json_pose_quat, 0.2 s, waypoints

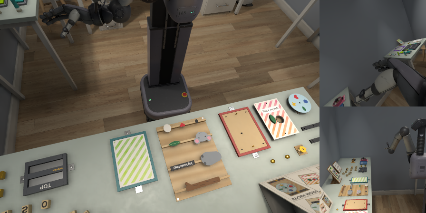R 300 -483 1152, 57 -80 -19, -81 -59 4, 81, tips 13 -10 103, 18 89 104, 3 90 105, -11 90 102. Base. Camera 815 -285 1526, -46 14 -88, 20 98 5
{"arm": {"position": [0.300, -0.483, 1.152], "rotation": [0.304, 0.692, -0.339, 0.560], "gripper": 0.081, "thumb": [0.013, -0.010, 0.103], "index": [0.018, 0.089, 0.104], "middle": [0.003, 0.090, 0.105], "ring": [-0.011, 0.090, 0.102]}, "base": [0.000, 0.000, 0.000]}

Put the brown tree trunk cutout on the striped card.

{"arm": {"middle": [0.003, 0.089, 0.105]}}
